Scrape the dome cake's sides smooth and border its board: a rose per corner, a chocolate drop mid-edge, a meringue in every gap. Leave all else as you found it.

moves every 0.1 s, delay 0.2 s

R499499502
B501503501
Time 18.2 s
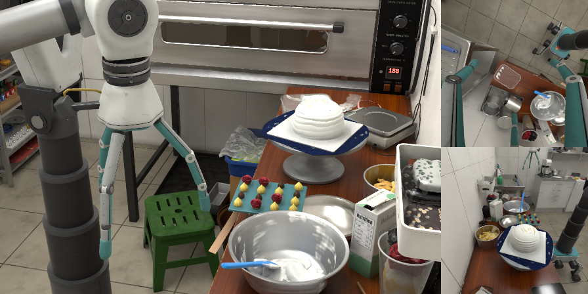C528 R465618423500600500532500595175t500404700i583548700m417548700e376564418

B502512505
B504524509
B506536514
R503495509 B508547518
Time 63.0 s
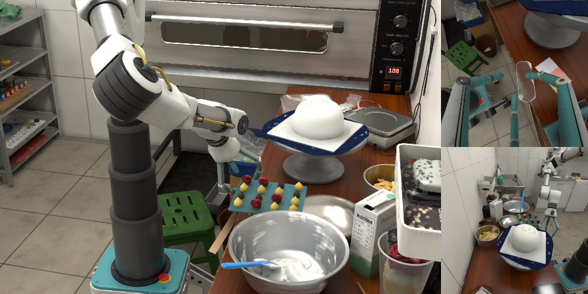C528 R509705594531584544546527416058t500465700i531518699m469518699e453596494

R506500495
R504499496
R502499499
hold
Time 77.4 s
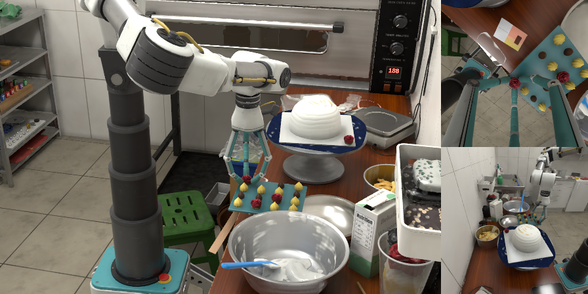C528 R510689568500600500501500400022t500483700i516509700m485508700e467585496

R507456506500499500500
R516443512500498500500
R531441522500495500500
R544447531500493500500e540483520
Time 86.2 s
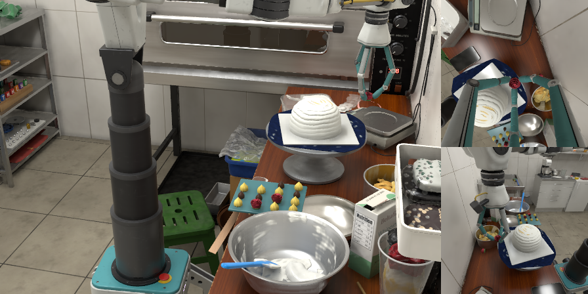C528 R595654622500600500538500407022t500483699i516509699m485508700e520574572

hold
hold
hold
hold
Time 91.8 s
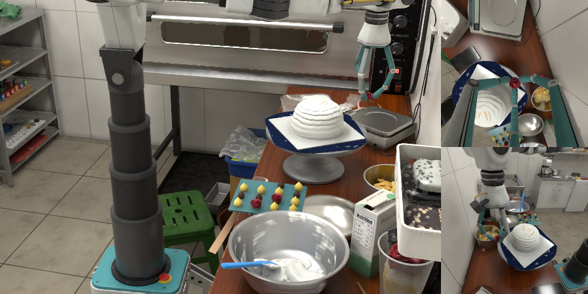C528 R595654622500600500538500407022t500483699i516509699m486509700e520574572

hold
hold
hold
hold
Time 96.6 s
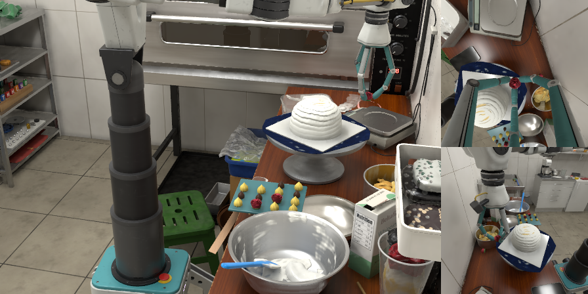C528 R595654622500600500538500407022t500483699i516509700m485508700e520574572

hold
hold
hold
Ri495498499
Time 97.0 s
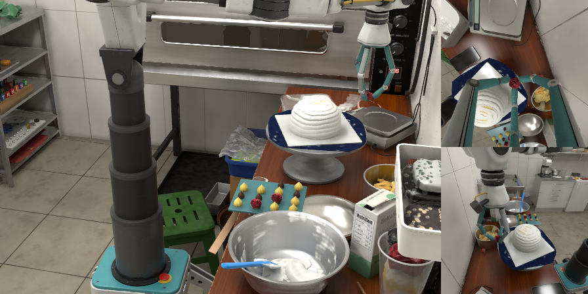C528 R595654622500600500538500407022t500483699i516508699m486508700e520574572

hold
hold
hold
hold
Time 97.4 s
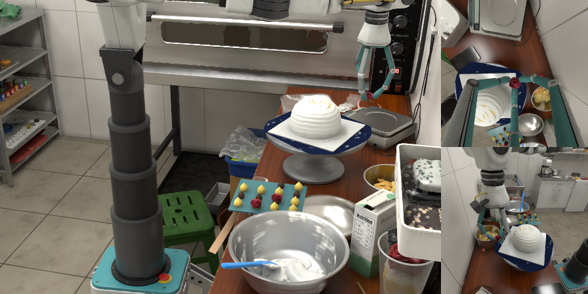C528 R595654622500600500538500407022t500483699i516509699m485508700e520574572

hold
hold
hold
hold
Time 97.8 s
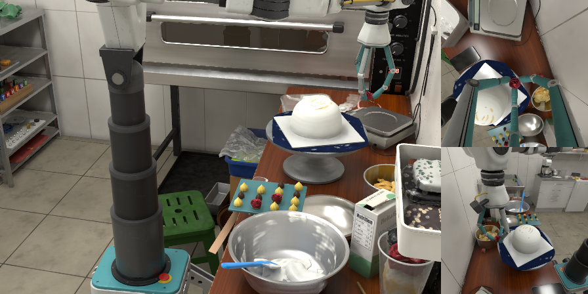C528 R595654622500600500538500407022t500483699i516509700m485508700e520574572

hold
hold
hold
hold
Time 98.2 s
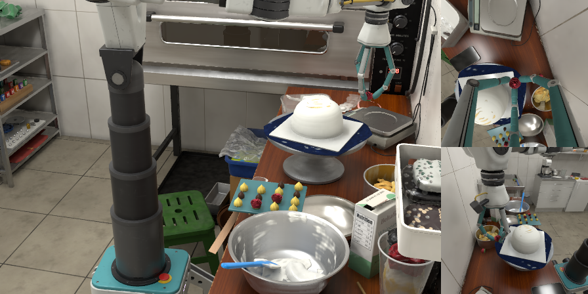C528 R595654622500600500538500407022t500483699i516509700m485508700e520574572

hold
hold
hold
hold
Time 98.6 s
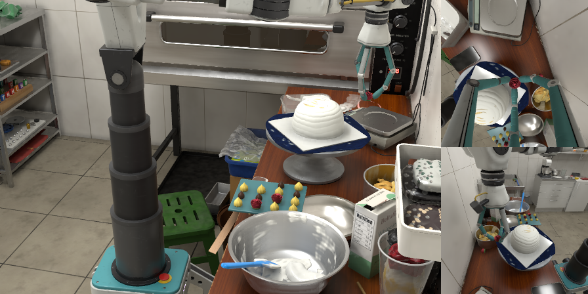C528 R595654622500600500538500407022t500483699i516509700m485508700e520574572

hold
hold
hold
hold
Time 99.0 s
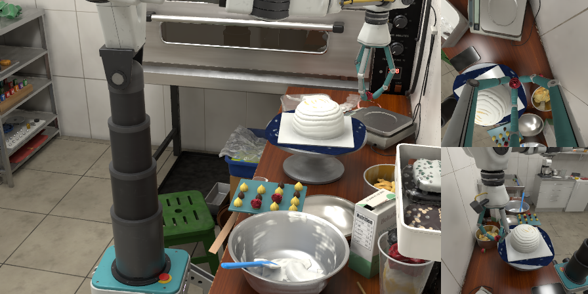C528 R595654622500600500538500407022t500483699i516509700m485508700e520574572

hold
hold
hold
hold
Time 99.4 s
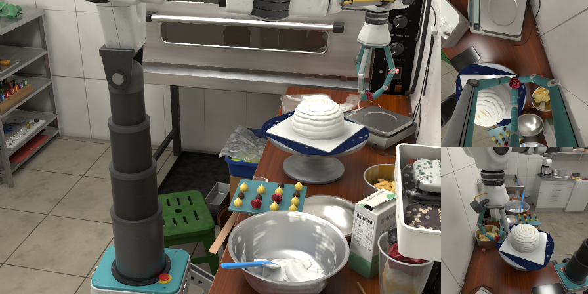C528 R595654622500600500538500407022t500483699i516509700m485508700e520574572

hold
hold
hold
hold
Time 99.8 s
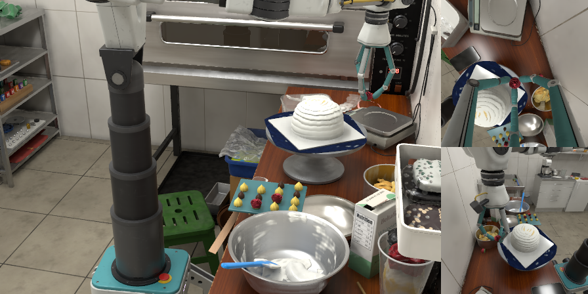C528 R595654622500600500538500407022t500483699i516509700m485508700e520574572

hold
hold
hold
hold
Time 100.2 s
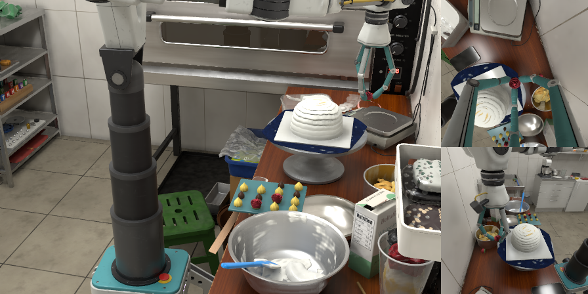C528 R595654622500600500538500407022t500483699i516509700m485508700e520574572

hold
hold
hold
hold
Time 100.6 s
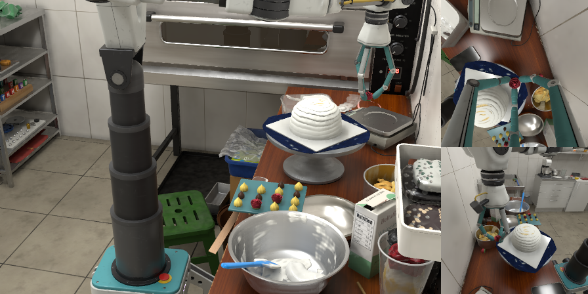C528 R595654622500600500538500407022t500483699i516509700m485508700e520574572

hold
Rm505496498
hold
hold
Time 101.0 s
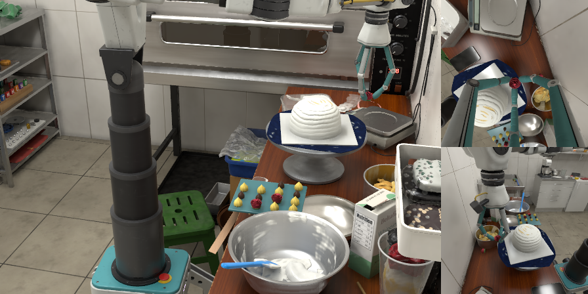C528 R595654622500600500538500407022t500483699i516509700m485508700e520574572

hold
R498484501
R496469499
R487454494500502500500
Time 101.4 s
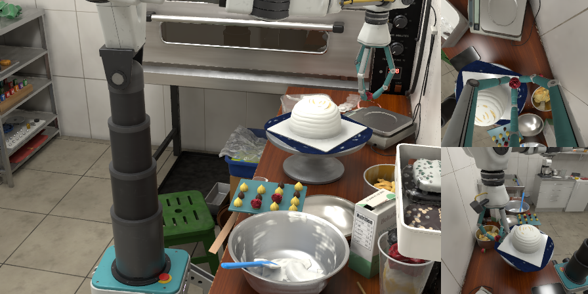C528 R595654622500600500538500407022t500483699i516509700m485508700e520574572

R475451486500504500500
R460463476500506500500
R448479468500508501500
R440495463500509501500
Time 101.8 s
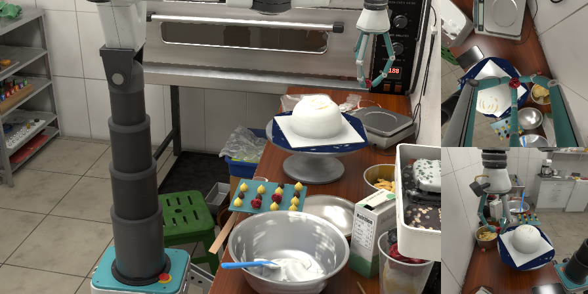C528 R592642621500600500536500407022t500483699i516509700m485508700e520568566

R437504461500510501500
R435510461500510501500
R435512462500510501500
R435513462500510501500
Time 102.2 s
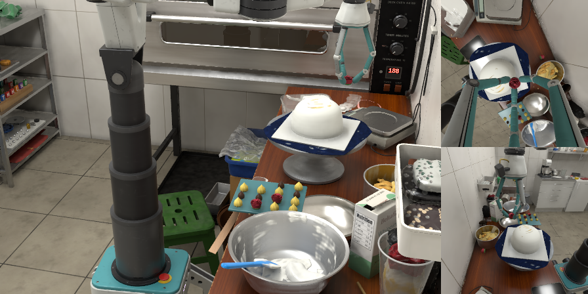C528 R575638609501600500527500404022t500483699i516509700m485508700e513567543

R436513462500510502500
R437512462500510502500i496497498m505498498
R437512462499509501500
R437515463499509501500
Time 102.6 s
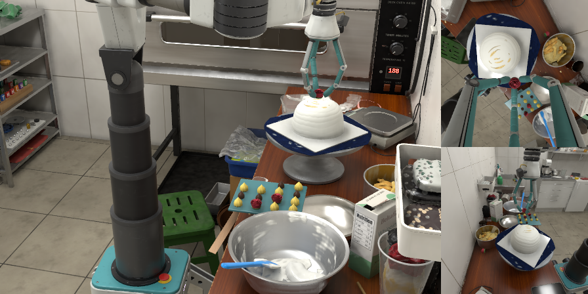C528 R554642595501600500516500401022t500483699i516509700m485508700e502570522

R437518463499509501500e449505456
R440526465500509501500e448507461
R444534467500509501500e447509464
R451544471500508501500e452512471
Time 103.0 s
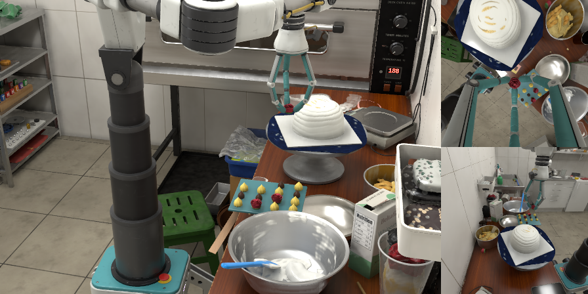C528 R534647582501600500505500400022t500483699i516509699m486508699e487572507

R458553475500506501500
R468560481500505501500
R476563487
R484560493500502500500
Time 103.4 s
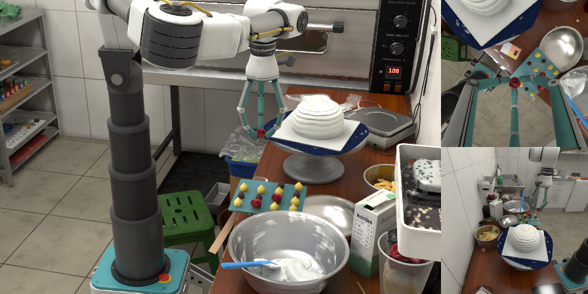C528 R517661571500600500496500400022t500483699i516509699m486508699e471576497

R491552496
R495540499
R498529500
R499516501
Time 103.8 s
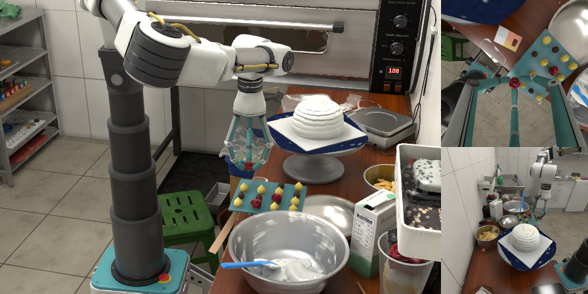C528 R511681567500600500493500400022t500483699i516509699m486508699e466583495

hold
hold
hold
hold
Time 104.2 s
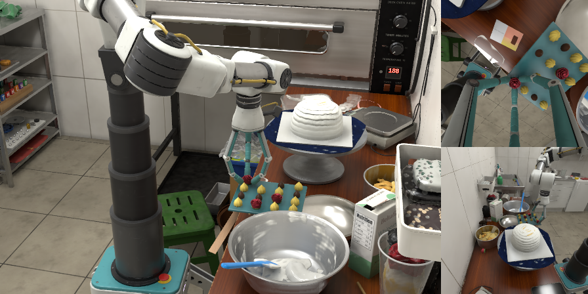C528 R510689567500600500493500400022t500483699i516509699m486508699e466586496

Ri495498499m504496499
hold
Rt500502499i498499499m502498499
Rt500501500i501500500m501501500
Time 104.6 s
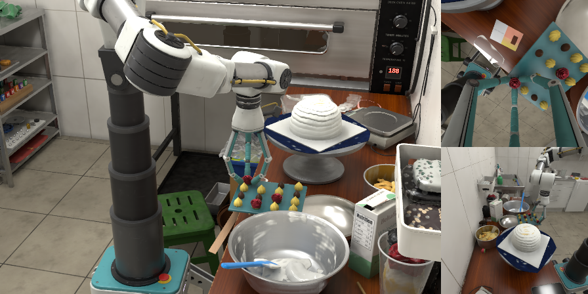C528 R510689567500600500493500400022t500483699i516509699m486508699e466586496

R499496502t500499500m500501500
R499490502t500498500i502500500m499501500
R499483502t500497500i502501500m498501500
R499475501t500497500i503501500m497501500
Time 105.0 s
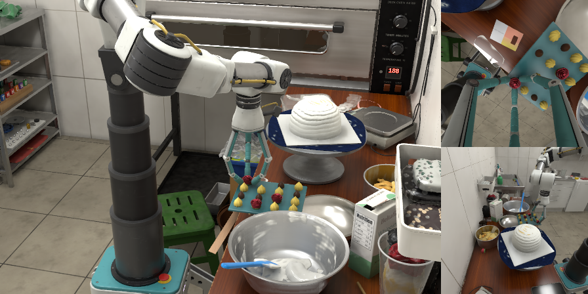C528 R510688567500600500493500400023t500482700i517509699m485509700e466586496

R499470503t500492500i507504500m492504500
R499468507499500499500t500487500i511507500m488507500
R498471514499498498500t500484500i514509500m485509500e505488500
R497477522498497497500t500483500i515510500m485509500
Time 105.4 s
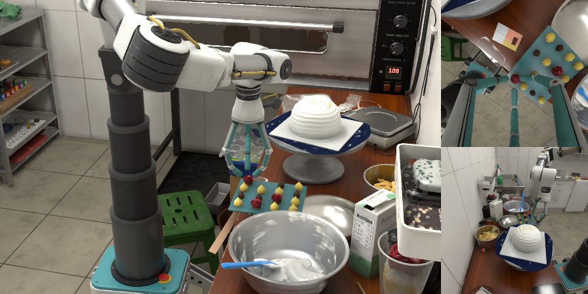C528 R510682567500600500493500400032t500477699i521511699m481511700e465584495

R496484528498495496500t500483500i516509500m485509500
R496490532498494495500t500483500i516509500m484509500
R495494534498494494500t500483500i515509500m484509500
R495495535498494494500i509506500
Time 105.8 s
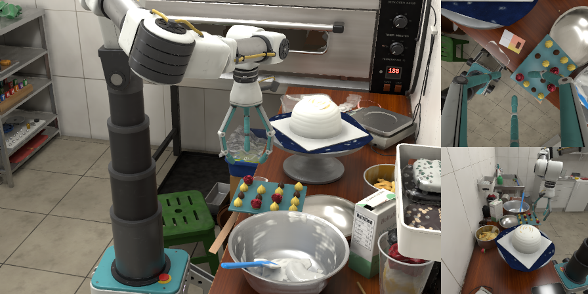C528 R510674573503600499496499400075t500456700i539522699m463522700e469581497

R495496536498494494500
R495496536497494494500
R495497536497494494500
R495497535497494494500
